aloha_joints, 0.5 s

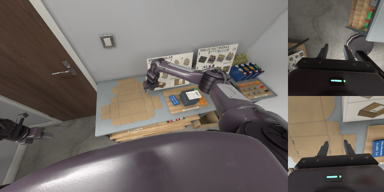R joints 64 29 -81 69 -69 -21 122, 564 -150 123, 13 6 -99, 2 -100 -6, 50. L joints 4 96 -37 95 -55 4 94, 337 540 164, 3 -2 -100, 0 -100 2, 50. Torso joints 882. Base. Head -12 58. Camera 123 -12 778, 52 -11 -85, -21 -98 0
[0.075, 1.679, -0.649, 1.661, -0.958, 0.072, 1.643, 0.45, 1.114, 0.513, -1.410, 1.209, -1.204, -0.367, 2.133, 0.46, 0.882, 0.000, 0.000, 0.000, -0.211, 1.012]

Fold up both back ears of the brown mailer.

[0.331, 1.213, -0.558, 1.609, -1.312, -0.323, 1.713, 0.45, 1.108, 0.418, -1.431, 1.008, -1.151, -0.323, 2.030, 0.46, 0.881, 0.000, 0.000, 0.000, -0.210, 1.012]
